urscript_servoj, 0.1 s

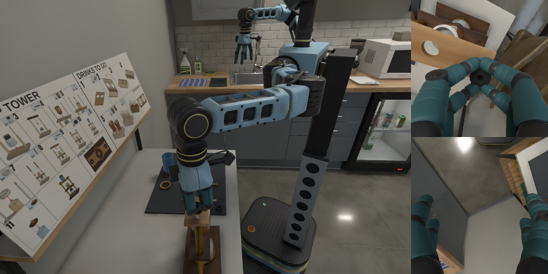R joints 149 43 -121 113 -48 89 147, 378 -160 478, 0 0 -100, 0 100 0, 112, tips 19 -66 131, 19 66 131, -19 66 131, -19 -66 131. L joints 80 125 -81 66 -85 93 83, 75 751 336, 0 0 -100, -78 62 0, 0, tips 19 7 131, 19 -6 131, -19 -6 130, -19 8 130. Torso joints 782. Base. Camera -142 1022 719, 49 -71 -50, -84 -55 -3
servoj([2.5962, 0.7566, -2.1124, 1.9671, -0.8417, 1.5477, 2.5681]) # right
rq_move(0) # right
set_thumb([0.019, -0.066, 0.131]) # right
set_index([0.019, 0.066, 0.131]) # right
set_middle([-0.019, 0.066, 0.131]) # right
set_ring([-0.019, -0.066, 0.131]) # right
servoj([1.3929, 2.1789, -1.4082, 1.1508, -1.4864, 1.6267, 1.4508]) # left
rq_move(255) # left
set_thumb([0.019, 0.007, 0.131]) # left
set_index([0.019, -0.006, 0.131]) # left
set_middle([-0.019, -0.006, 0.130]) # left
set_ring([-0.019, 0.008, 0.130]) # left
set_torso([0.782])
set_base([0.000, 0.000, 0.0000])

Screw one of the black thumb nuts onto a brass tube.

servoj([2.5959, 0.7552, -2.1121, 1.9666, -0.8414, 1.5476, 2.5687]) # right
servoj([1.3917, 2.1781, -1.4095, 1.1512, -1.4892, 1.6226, 1.4523]) # left
set_thumb([0.019, 0.004, 0.130]) # left
set_index([0.019, -0.001, 0.129]) # left
set_middle([-0.019, -0.003, 0.129]) # left
set_ring([-0.019, 0.005, 0.129]) # left
set_base([0.000, 0.000, -0.0004])
